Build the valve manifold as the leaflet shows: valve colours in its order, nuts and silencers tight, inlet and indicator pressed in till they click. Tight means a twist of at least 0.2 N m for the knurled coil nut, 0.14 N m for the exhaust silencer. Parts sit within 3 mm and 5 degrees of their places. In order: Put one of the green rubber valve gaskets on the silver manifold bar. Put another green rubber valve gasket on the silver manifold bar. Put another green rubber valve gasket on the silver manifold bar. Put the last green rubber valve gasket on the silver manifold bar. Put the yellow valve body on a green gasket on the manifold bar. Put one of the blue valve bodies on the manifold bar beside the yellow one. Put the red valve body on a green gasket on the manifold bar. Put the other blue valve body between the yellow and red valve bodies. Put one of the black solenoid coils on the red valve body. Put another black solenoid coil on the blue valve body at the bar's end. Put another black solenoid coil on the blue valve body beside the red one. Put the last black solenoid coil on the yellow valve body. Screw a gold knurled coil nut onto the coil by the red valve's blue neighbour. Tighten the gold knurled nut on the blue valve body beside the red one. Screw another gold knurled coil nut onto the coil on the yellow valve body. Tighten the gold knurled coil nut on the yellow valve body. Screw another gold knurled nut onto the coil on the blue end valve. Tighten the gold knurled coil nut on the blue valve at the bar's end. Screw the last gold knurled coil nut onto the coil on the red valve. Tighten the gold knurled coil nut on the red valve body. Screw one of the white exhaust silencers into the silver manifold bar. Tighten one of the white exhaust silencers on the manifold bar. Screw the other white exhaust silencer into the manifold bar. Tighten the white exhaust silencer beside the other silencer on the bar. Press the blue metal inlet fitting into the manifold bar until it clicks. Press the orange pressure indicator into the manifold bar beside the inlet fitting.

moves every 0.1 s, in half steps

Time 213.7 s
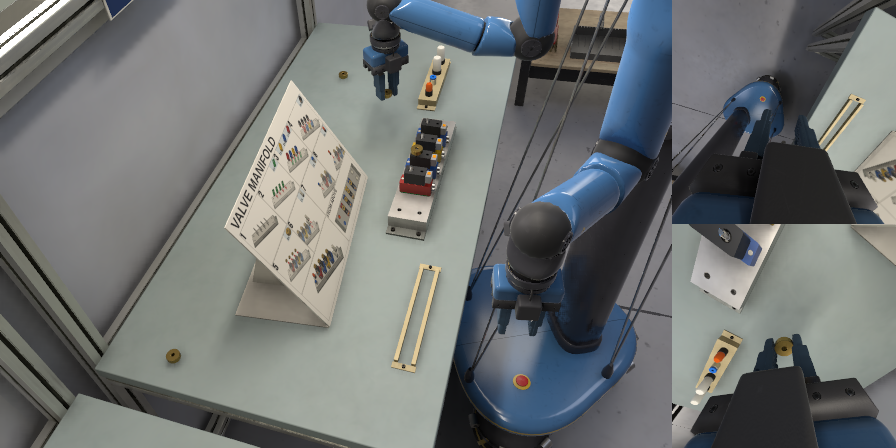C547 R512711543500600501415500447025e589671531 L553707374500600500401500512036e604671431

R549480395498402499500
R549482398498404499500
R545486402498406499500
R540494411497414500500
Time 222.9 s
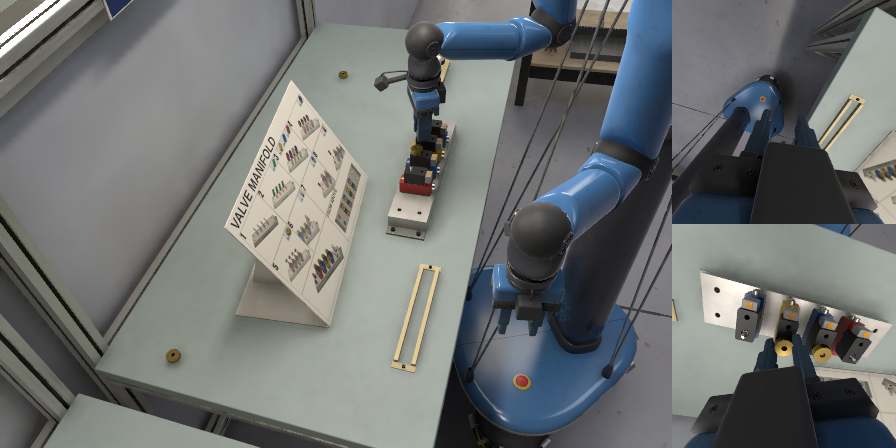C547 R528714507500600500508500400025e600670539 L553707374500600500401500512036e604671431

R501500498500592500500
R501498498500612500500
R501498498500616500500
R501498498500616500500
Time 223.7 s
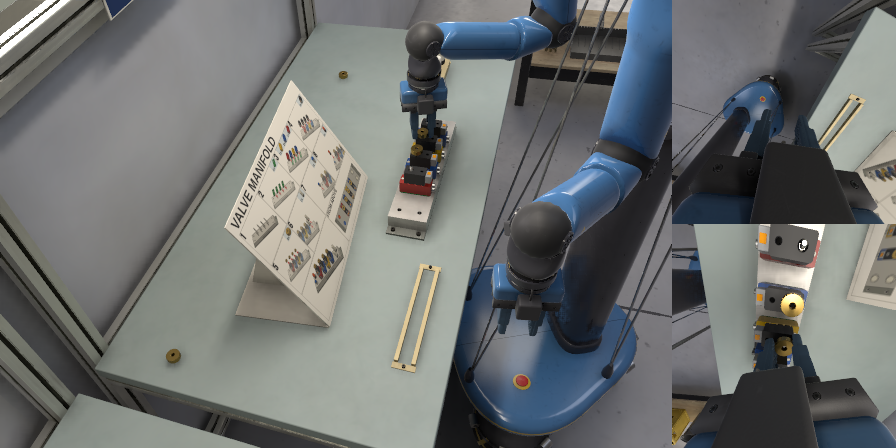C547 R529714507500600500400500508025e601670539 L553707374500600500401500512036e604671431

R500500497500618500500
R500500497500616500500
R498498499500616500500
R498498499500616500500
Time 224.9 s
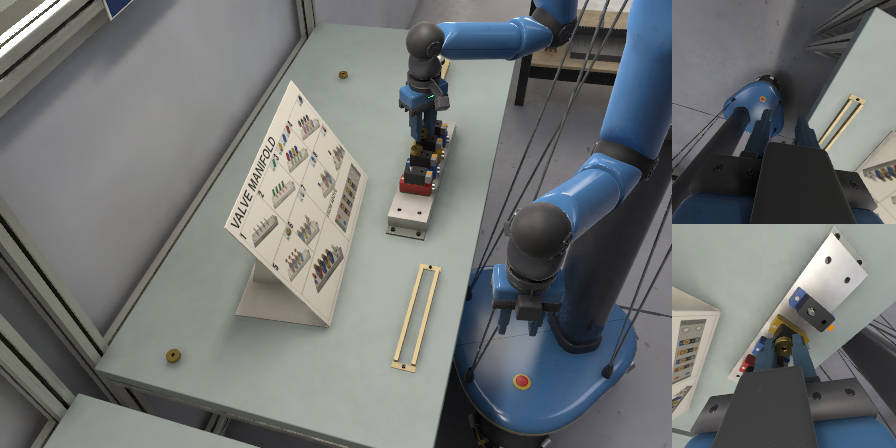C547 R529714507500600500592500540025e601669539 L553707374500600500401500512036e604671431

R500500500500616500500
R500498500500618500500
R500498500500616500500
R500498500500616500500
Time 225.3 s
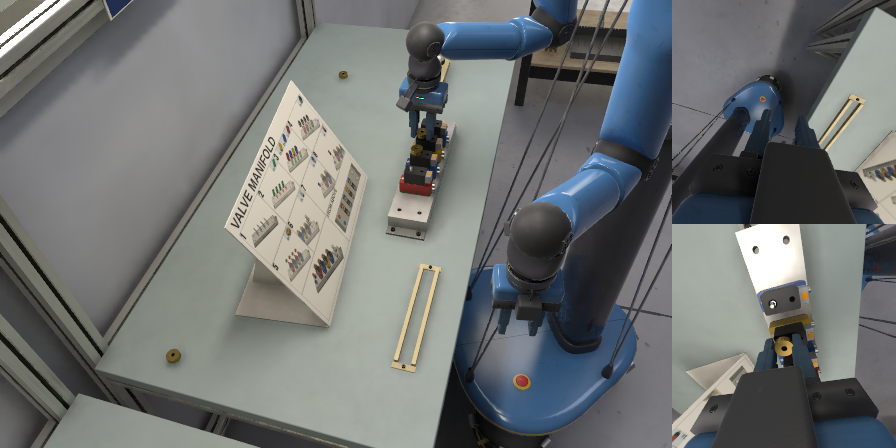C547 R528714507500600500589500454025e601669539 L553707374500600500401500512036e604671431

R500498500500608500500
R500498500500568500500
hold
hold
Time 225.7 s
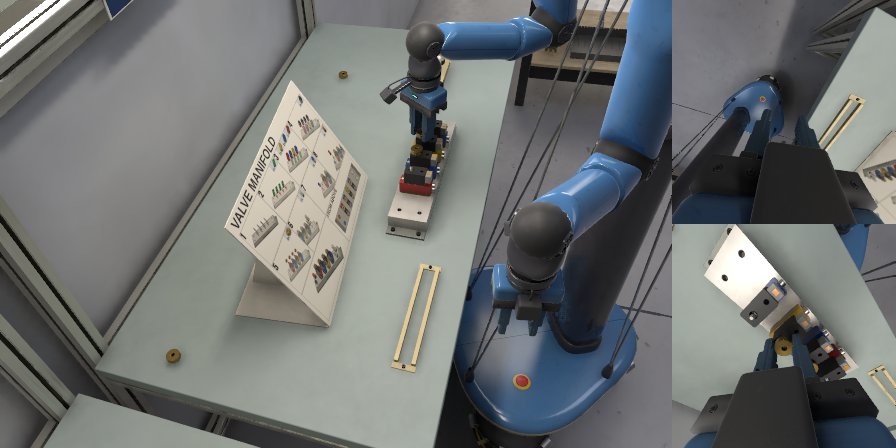C547 R528714507500600500563500422025e601669539 L553707374500600500401500512036e604671431

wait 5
R500496500500500500510
R500496500500500500508
hold
hold
hold
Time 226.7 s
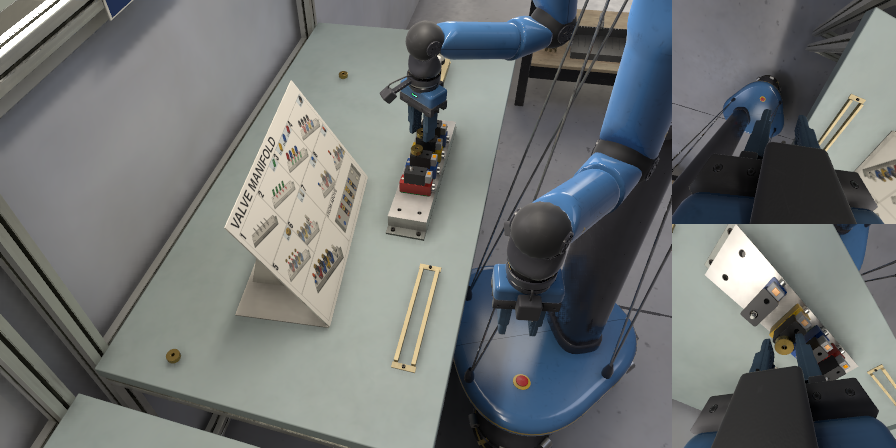C547 R528713507499600500563500422033e601669539 L553707374500600500401500512036e604671431

hold
R502500501500474500500
R502500501500428500500
R500500500501394498500
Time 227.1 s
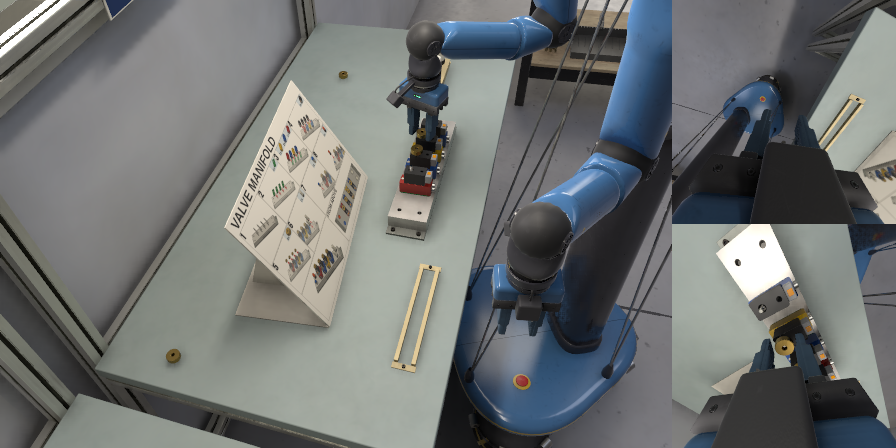C547 R528713507499600500580500440033e601669539 L553707374500600500401500512036e604671431

R500500500501384498500
R500500500500384500500
R500500500498384499500
R500500500500384500500
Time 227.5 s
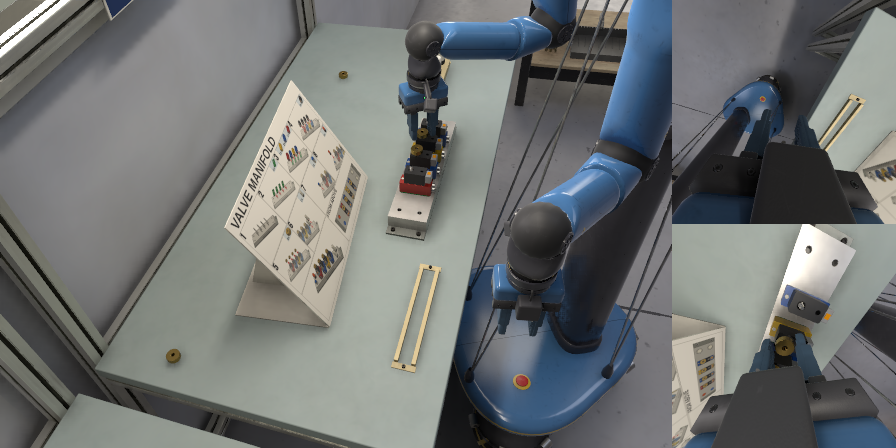C547 R528713507500600500594500535033e600670539 L553707374500600500401500512036e604671431

R500500500500384500500
R501500498500384500500
R500500500500384500500
R500498500500384500500
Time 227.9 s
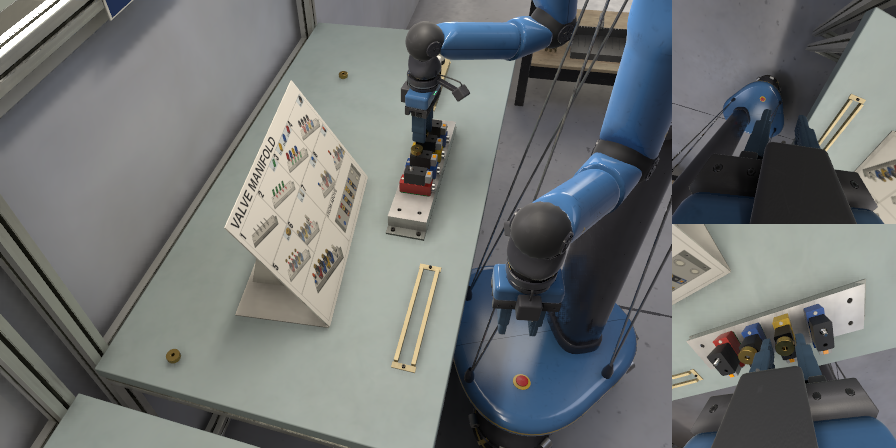C547 R528713507500600500533500595033e601670539 L553707374500600500401500512036e604671431

R500498500500384500500
R500500500500382500500
R502500501500384500500
R502500501500384500500
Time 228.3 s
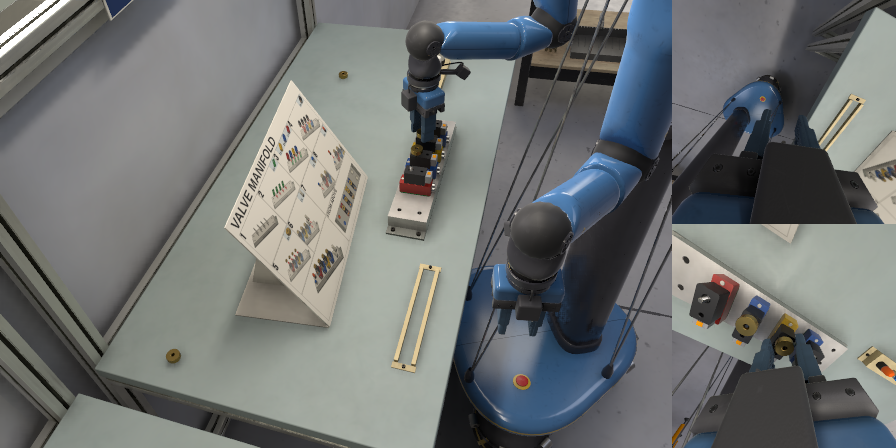C547 R529713507500600500447500585033e601669539 L553707374500600500401500512036e604671431

R500500500500384500500
R500500500500384500500
R500498500500384500500
R500498500502384501500
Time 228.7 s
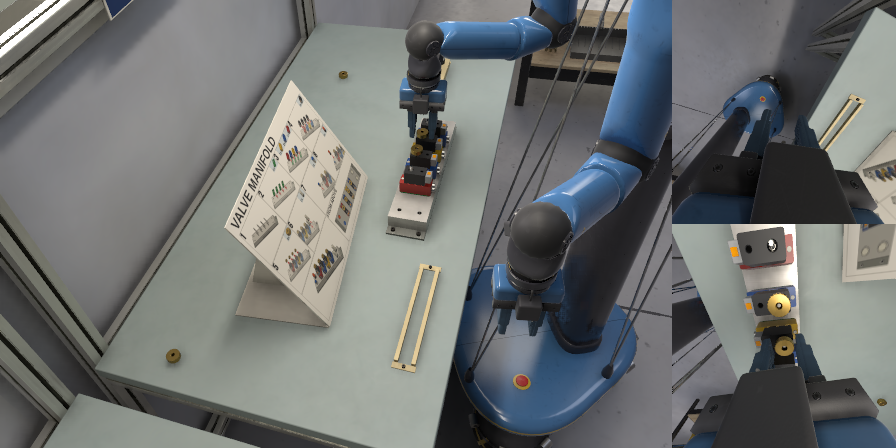C547 R529713507500600500401500513033e601670539 L553707374500600500401500512036e604671431

R500500500502384501500
R500500500500384500500
R500500500500384500500
R500500500500384500500
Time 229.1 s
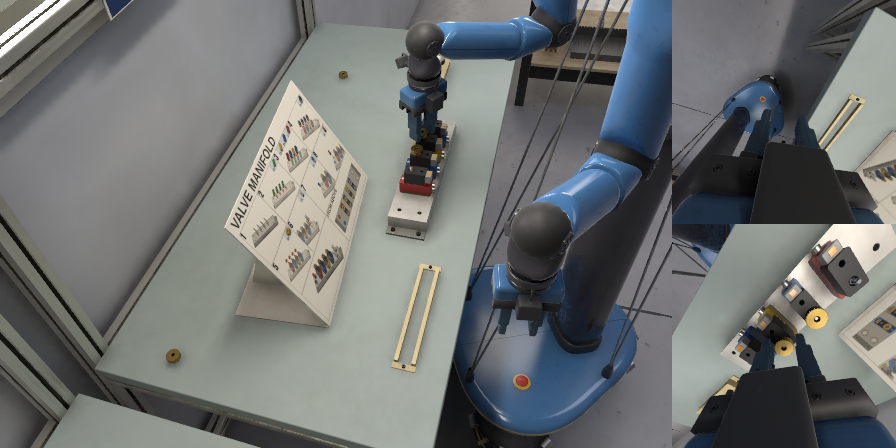C547 R529713507500600500427500431033e601670539 L553707374500600500401500512036e604671431

R500500500500384500500
R500500500500384500500
R500500500500384500500
R500498500500410500500
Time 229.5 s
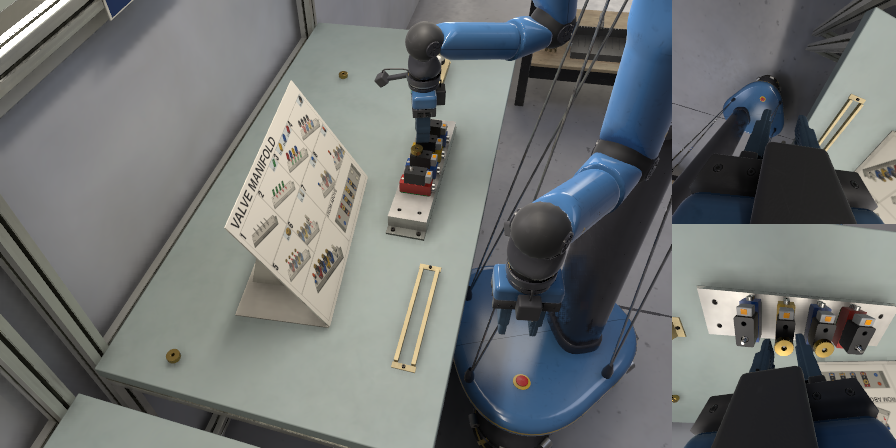C547 R528714507500600500505500400033e600670539 L553707374500600500401500512036e604671431

R500498500500456500500
hold
hold
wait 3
R500502500
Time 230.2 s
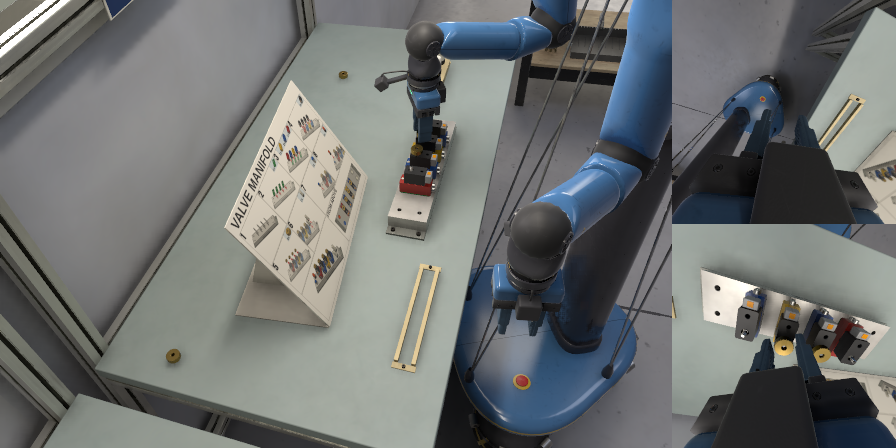C547 R528713507500600500516500401033e600670539 L553707374500600500401500512036e604671431

hold
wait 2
R502500501500500500467
hold
R500498500
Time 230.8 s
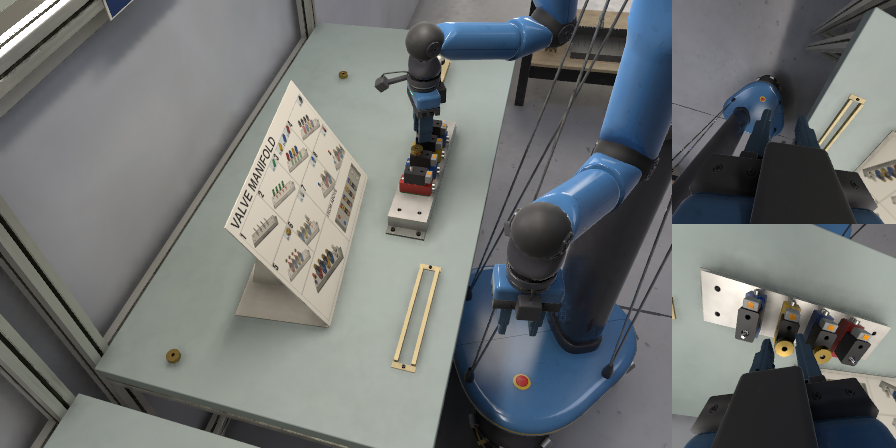C547 R529714507500600500515500401033e601670539 L553707374500600500401500512036e604671431

hold
hold
R500500500
R500500500500526500500
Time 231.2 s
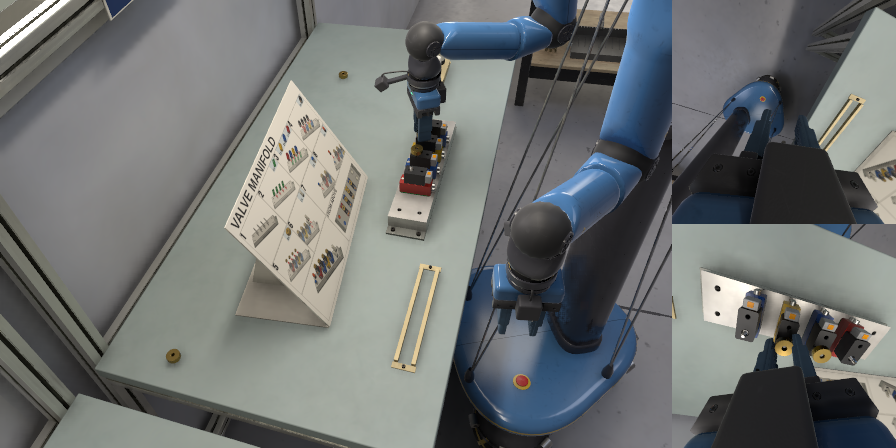C547 R529714507500600500513500401025e601670539 L553707374500600500401500512036e604671431

R500500500500574500500
R500500500500606500500
R500500500500614500500
R500500500500616500500
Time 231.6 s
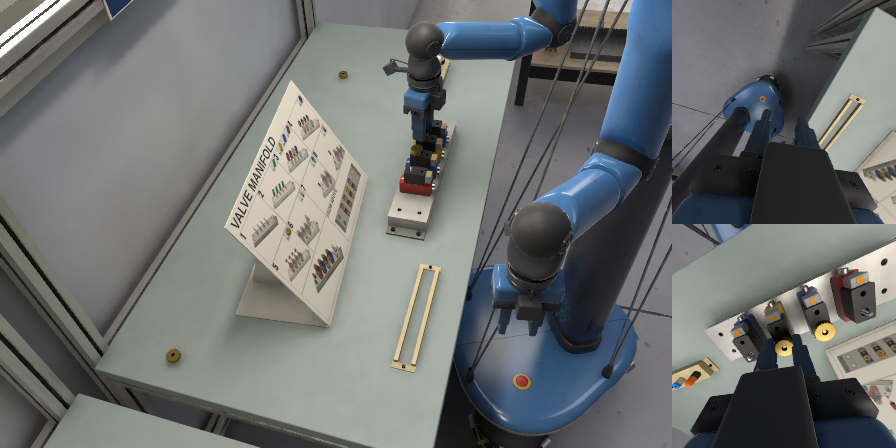C547 R529714507500600500439500420025e601670539 L553707374500600500401500512036e604671431

R500500500500616500500
R500500500500616500500
R500500500500618500500
R500500500500616500500
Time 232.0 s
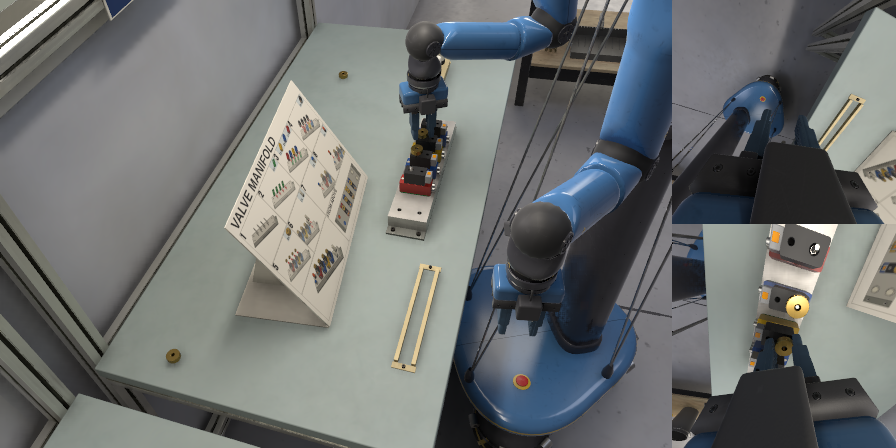C547 R529714507500600500400500497025e601670539 L553707374500600500401500512036e604671431

R500500500500616500500
R500500500500616500500
R500500500500616500500
R500500500500616500500
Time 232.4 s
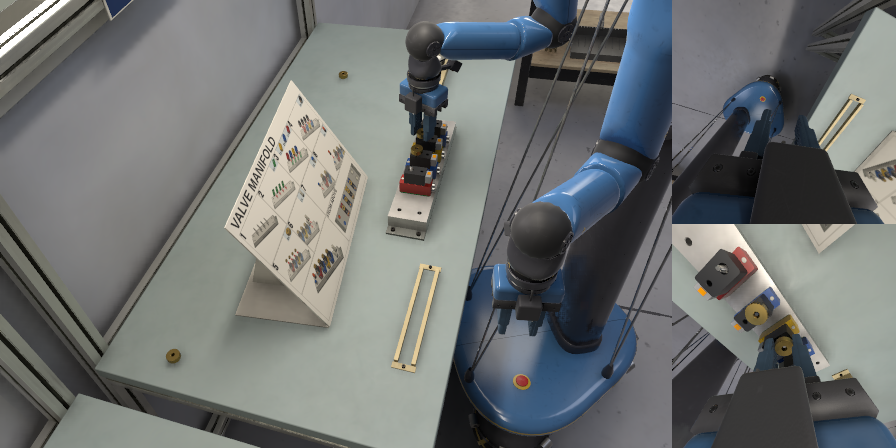C547 R529714507500600500434500575025e601669539 L553707374500600500401500512036e604671431

R500500500500618500500
R500500500500618500500
R500500500500616500500
R500500500500616500500
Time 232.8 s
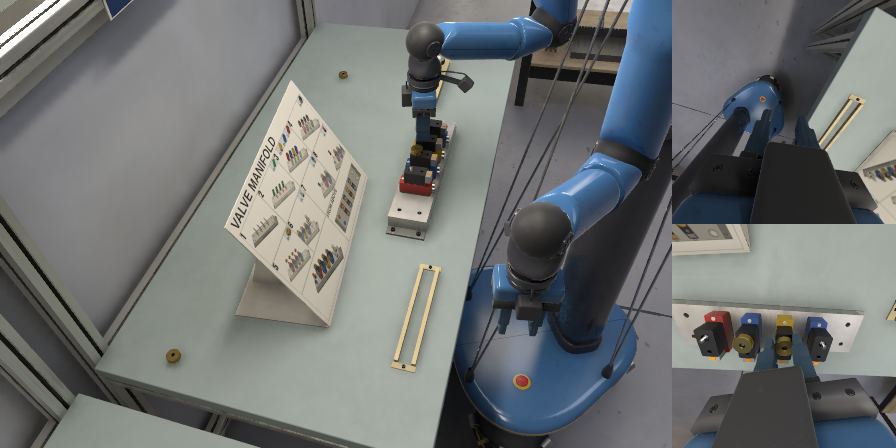C547 R529714507500600500517500599025e601669539 L553707374500600500401500512036e604671431

R500500500500616500500
R500500500500616500500
R500500500500616500500
R500500500500616500500
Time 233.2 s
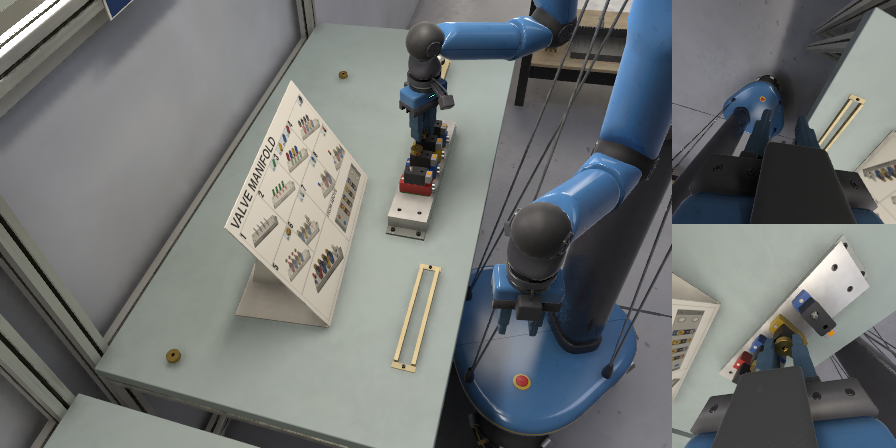C547 R529714507500600500587500550025e601669539 L553707374500600500401500512036e604671431

R500500500500618500500
R500500500500618500500
R500500500500616500500
R500500500500616500500
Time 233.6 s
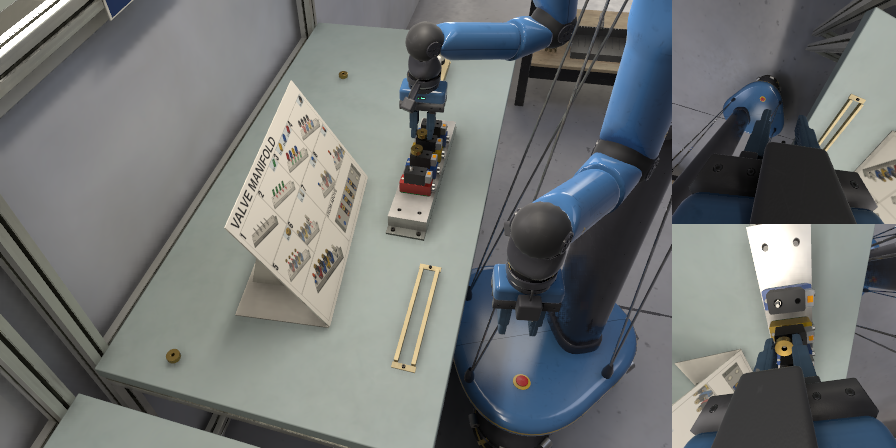C547 R529714507500600500593500463025e601670539 L553707374500600500401500512036e604671431

R500500500500616500500
R500500500500590500500
R500500500500542500500
R500500500500510500500
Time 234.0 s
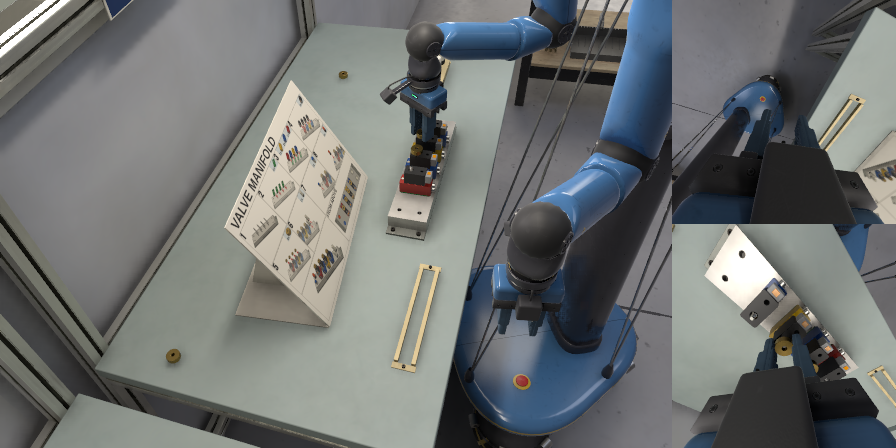C547 R529714507500600500563500422025e601670539 L553707374500600500401500512036e604671431

hold
hold
R500500500500500500510
R500500500500500500508
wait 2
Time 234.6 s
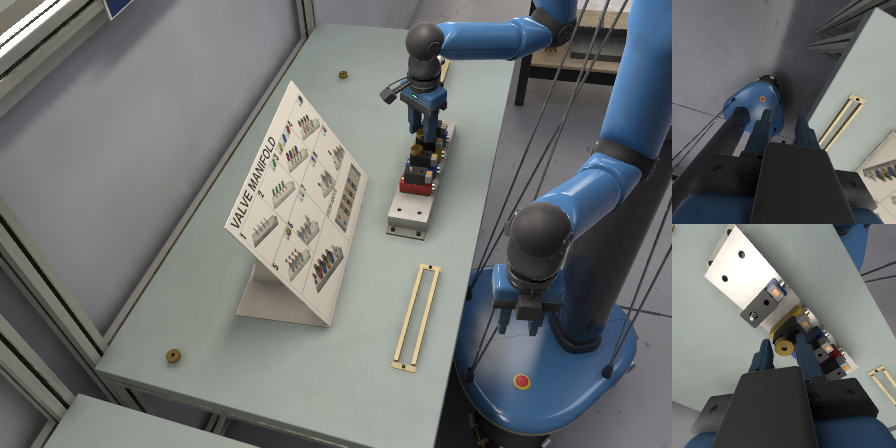C547 R529714507500600500563500422034e601670539 L553707374500600500401500512036e604671431

R500500500500474500500
R500500500500426500500
R500500500500394500500
R500500500500386500500
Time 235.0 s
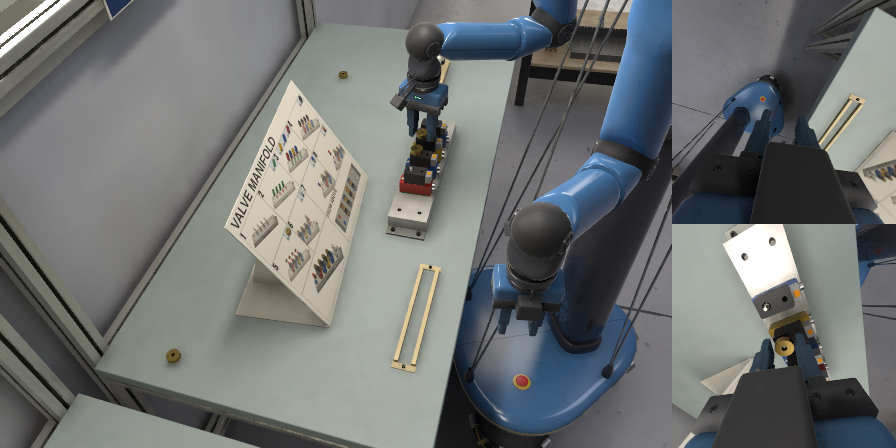C547 R528714507500600500591500460033e601670539 L553707374500600500401500512036e604671431

R500500500500384500500
R500498500500384500500
R500498500500384500500
R500500500500384500500
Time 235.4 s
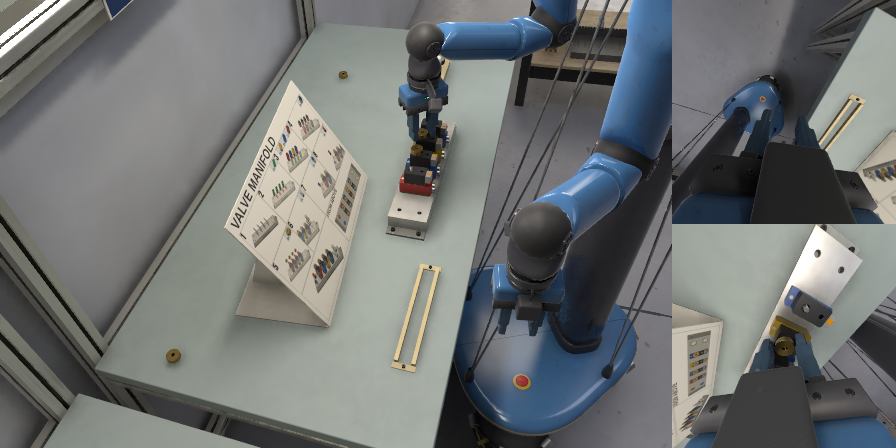C547 R528714507500600500589500545033e601669539 L553707374500600500401500512036e604671431

R500500500500384500500
R500500500500384500500
R500500500500384500500
R500500500500384500500
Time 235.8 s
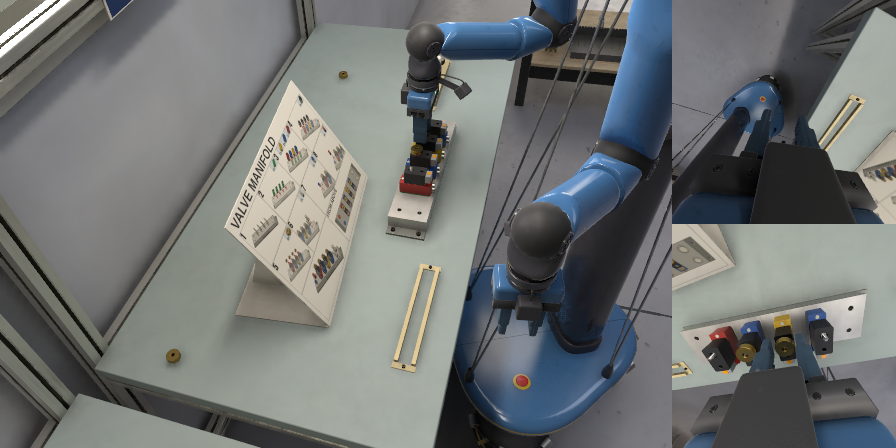C547 R528714507500600500522500598033e601669539 L553707374500600500401500512036e604671431

R500500500501384498500
R500498500501384498500
R500498500500384500500
R502500501500384500500
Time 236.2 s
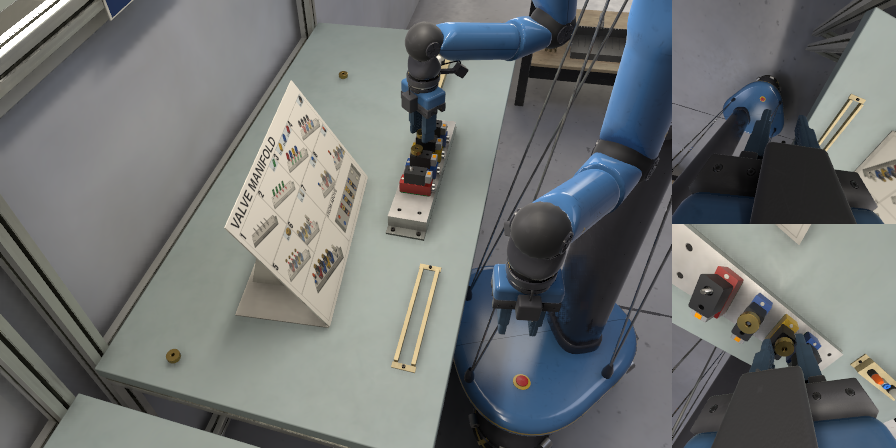C547 R528714507500600500447500585033e600670539 L553707374500600500401500512036e604671431

R502500501500384500500
R500500500500384500500
R500500500500384500500
R500500500500384500500
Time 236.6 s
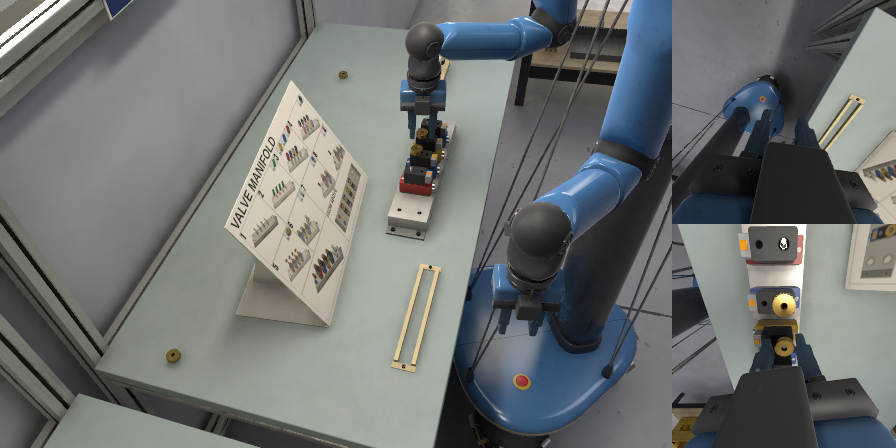C547 R529714507500600500401500513033e601670539 L553707374500600500401500512036e604671431

R500500500500382500500
R500500500500382500500
R500498500500384500500
R500498500500384500500
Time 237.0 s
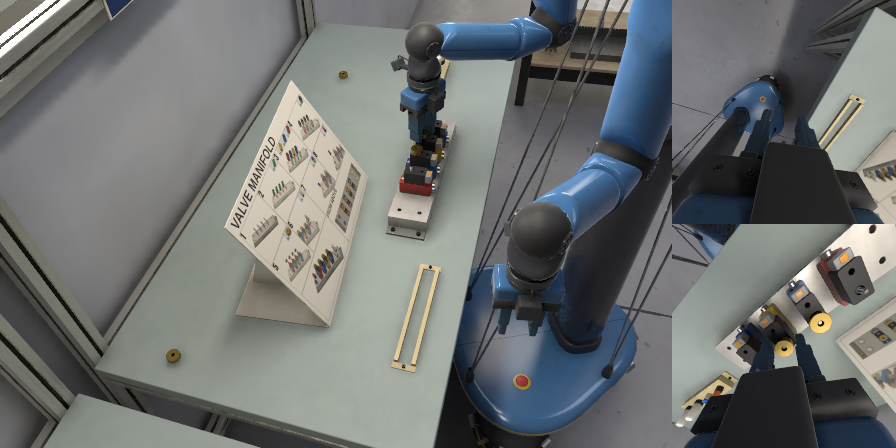C547 R528714507500600500436500424033e600670539 L553707374500600500401500512036e604671431

R500500500500384500500
R500500500500384500500
R500500500500410500500
R500500500500458500500
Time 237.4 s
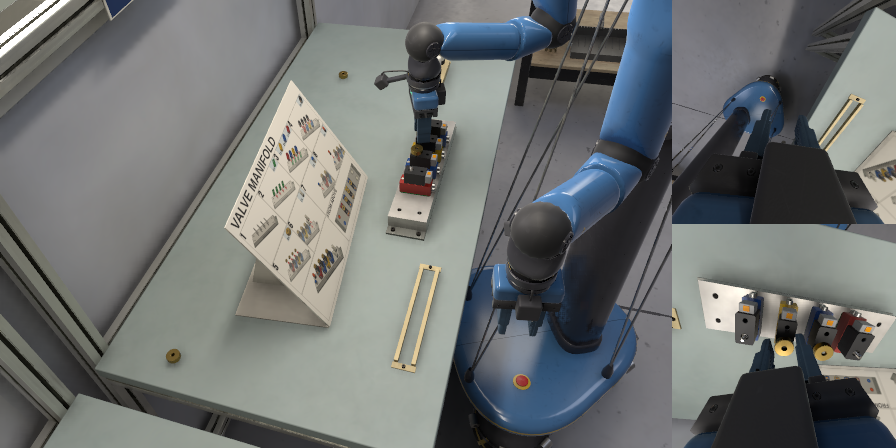C547 R528714507500600500511500401033e600670539 L553707374500600500401500512036e604671431

R500500500500490500500
hold
hold
R500498500500500500467
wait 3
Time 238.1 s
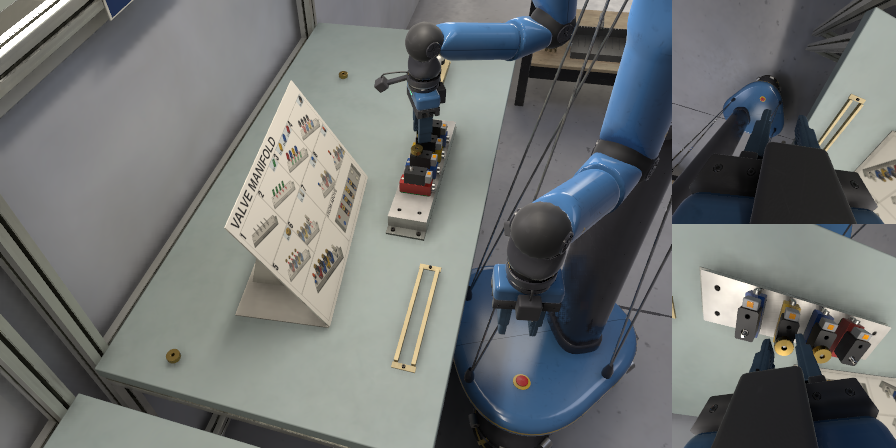C547 R528714507500600500516500401033e600670539 L553707374500600500401500512036e604671431

hold
hold
R500500500500526500500
R500500500500574500500
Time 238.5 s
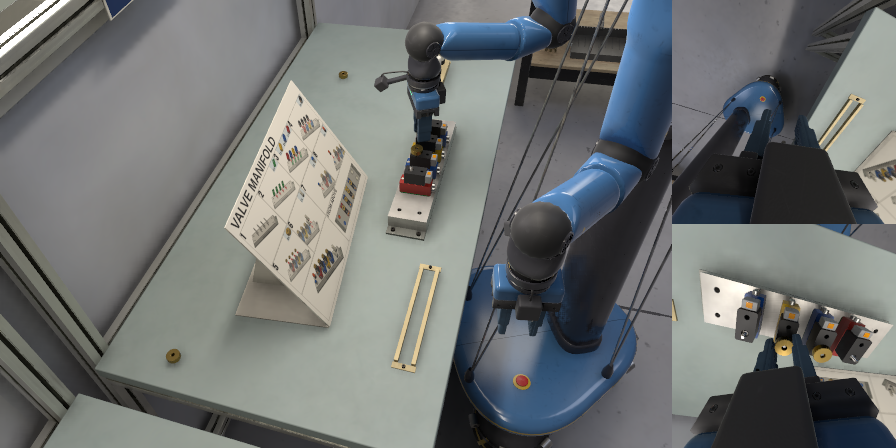C547 R528714507500600500508500400025e600670539 L553707374500600500401500512036e604671431

R500500500500606500500
R500500500499614502500
R501500498499616502500
R501500498500616500500
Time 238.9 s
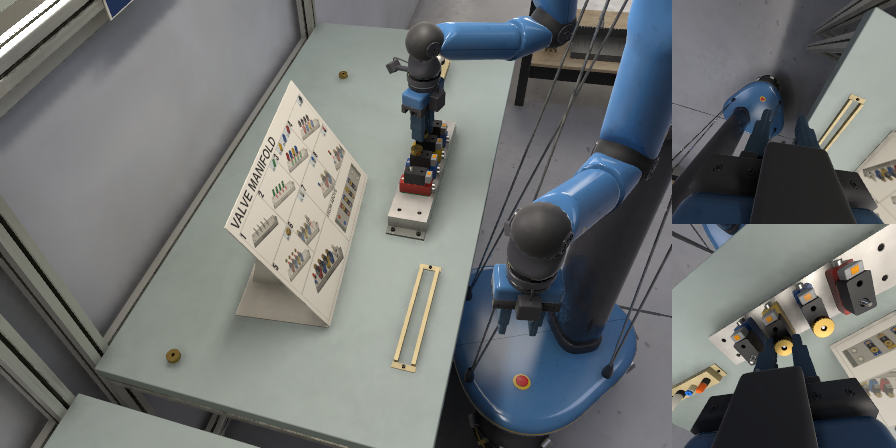C547 R528714507500600500431500428025e601670539 L553707374500600500401500512036e604671431

R501500498500616500500
R501500498500616500500
R501500498500616500500
R500500500500618500500
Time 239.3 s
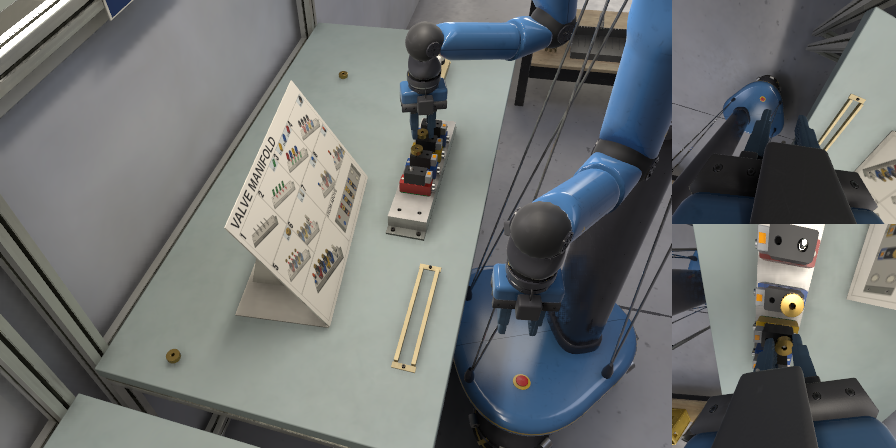C547 R529714507500600500400500508025e601670539 L553707374500600500401500512036e604671431

R498500499500616500500
R498500499500616500500
R498500499500616500500
R498500499500616500500
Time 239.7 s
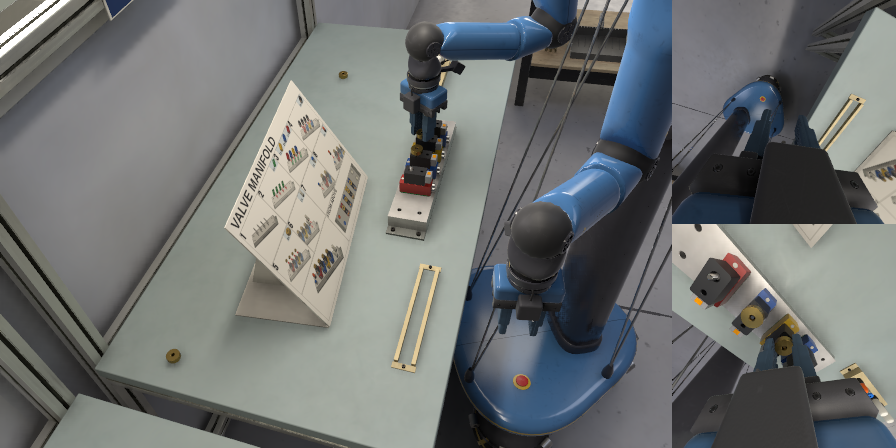C547 R529714507500600500443500582025e600670539 L553707374500600500401500512036e604671431

R498500499500616500500
R498500499500616500500
R498500499502616501500
R498500499502618501500
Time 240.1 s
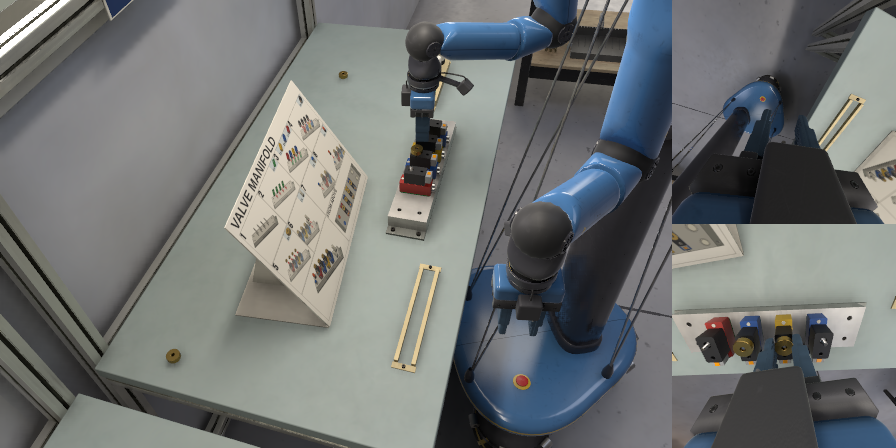C547 R529714507500600500527500596025e601670539 L553707374500600500401500512036e604671431

R498500499500618500500
R499500502500616500500
R499500502500616500500
R499500502500616500500
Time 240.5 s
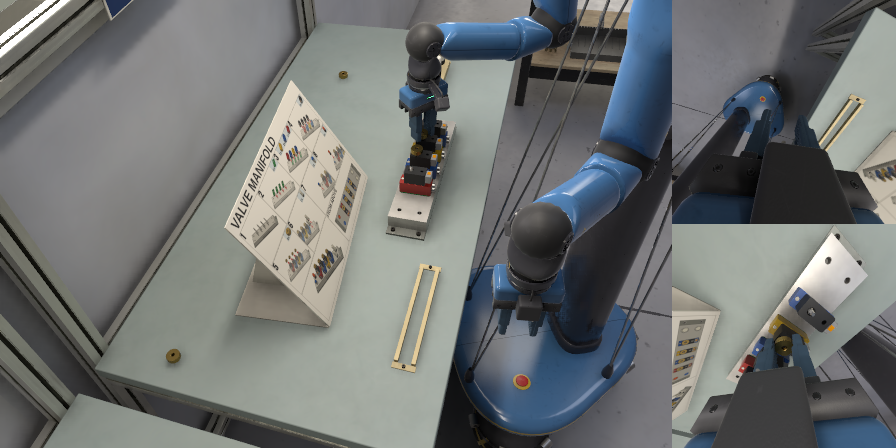C547 R529714507500600500587500550025e601670539 L553707374500600500401500512036e604671431

R499500502500616500500
R500500500500616500500
R500500500500618500500
R500500500500618500500
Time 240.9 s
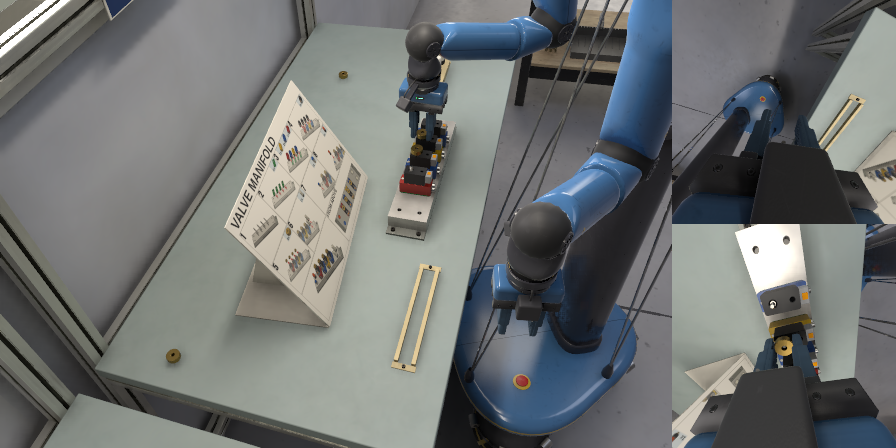C547 R528714507500600500589500454025e601670539 L553707374500600500401500512036e604671431

R500500500500590500500
R500500500500542500500
hold
hold
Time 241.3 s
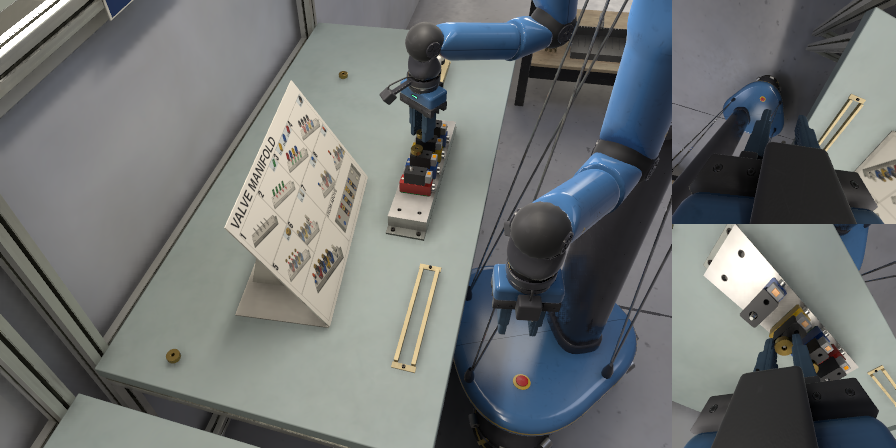C547 R528714507500600500563500422025e601670539 L553707374500600500401500512036e604671431

R500500500500500500510
R500500500500500500508
hold
hold
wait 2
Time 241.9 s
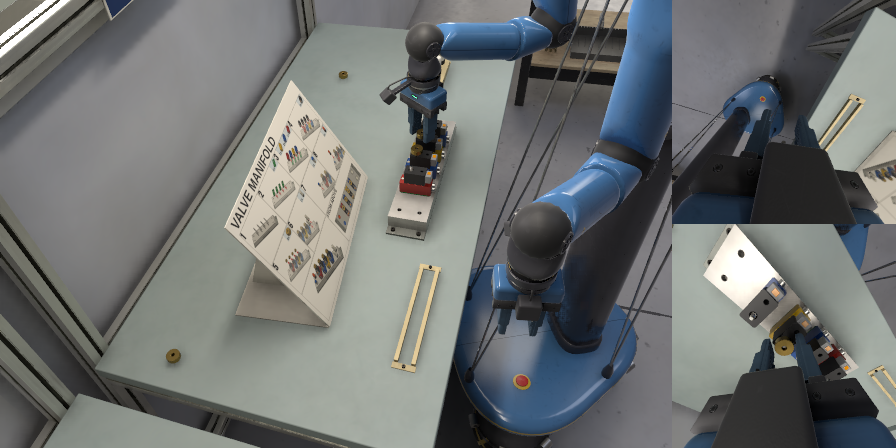C547 R528714507500600500563500422033e601670539 L553707374500600500401500512036e604671431

R502500501500494500500
R502500501500456500500
R500500500500414500500
R500500500500396500500
